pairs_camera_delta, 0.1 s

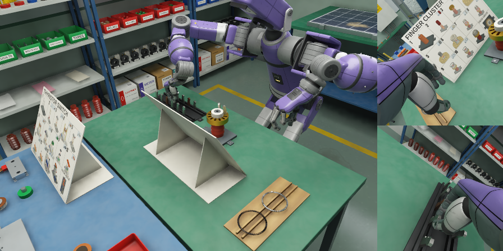R -82 -128 1455, 7 81 58, -64 -40 65, 1, tips 15 35 124, 16 58 126, 7 44 70, -10 41 62. L 324 -5 987, 7 81 58, 96 -20 17, 33, tips 15 -22 124, 24 -71 125, 6 -71 125, -10 -40 66. Base. Camera 794, -7 -81 -58

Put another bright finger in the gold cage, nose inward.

R: position x=-2 y=-25 z=-18 rotation rx=-0.2 ry=-2.8 rz=-2.0 grip=-1 thumb thumb_x=+1 thumb_y=+11 thumb_z=-3 index index_x=+2 index_y=-12 index_z=-4 middle middle_x=+0 middle_y=+0 middle_z=-3 ring ring_x=+0 ring_y=+0 ring_z=-3 | L: position x=+0 y=+0 z=+0 grip=+1 thumb thumb_x=+0 thumb_y=+0 thumb_z=+0 index index_x=+0 index_y=+0 index_z=+0 middle middle_x=+0 middle_y=+0 middle_z=+0 ring ring_x=+0 ring_y=+0 ring_z=+0
